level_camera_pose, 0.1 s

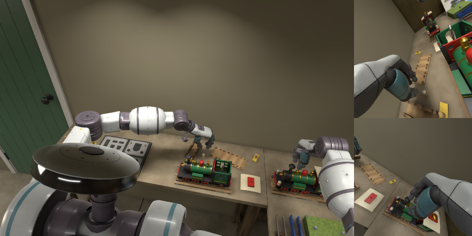R 559 858 713, 1 100 0, 21 0 98, 16, tips 21 40 153, 34 76 155, 9 76 155. L 162 1014 968, 9 99 12, -98 11 -16, 18, tips 22 -39 153, 34 -77 154, 9 -78 154. Base. Camera 1115, 0 64 77, 100 -1 0
R640715428501600500521500598016t500500500i500500500m500500500 L540754492509599512402511484018t500500500i500500500m500500500 B500500500

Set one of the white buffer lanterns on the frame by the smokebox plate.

R640714428500600500521500598016t500499500 L541761492510599514402512486020t500502501i500499500
